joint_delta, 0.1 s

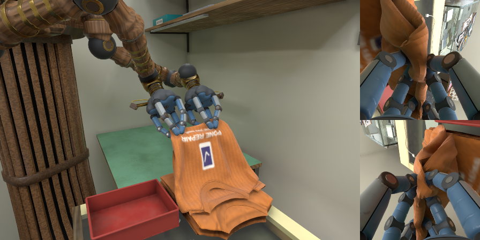R joints -6 106 -121 115 66 -101 20, 595 64 1122, 68 -38 -62, 1 86 -52, 10, tips 0 -12 179, 15 1 181, -1 17 181, -11 -3 179. L joints 75 65 -96 129 53 -51 -115, 672 173 1122, 60 -51 -62, 80 30 52, 10, tips 0 13 179, 17 -2 180, 2 -16 180, -12 2 179. Torso joints 450. Base. Camera 970 -569 1377, -48 83 -28, 87 49 -3

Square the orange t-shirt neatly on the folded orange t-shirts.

R523519514505509511479490t500516490i473498482m501472482r523503485 L469516528491514483517490t500483490i473503484m498525484r524499484 B500500500
